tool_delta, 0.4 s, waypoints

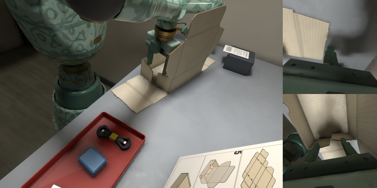R 97 358 528, -1 100 2, 69 2 -73, 68. L 391 422 809, 13 98 -15, 73 0 69, 0. Base. Camera 1263, 7 69 72, 99 -10 0

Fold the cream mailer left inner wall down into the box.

R499502514502500500502 L501499512500500500500 B500500500
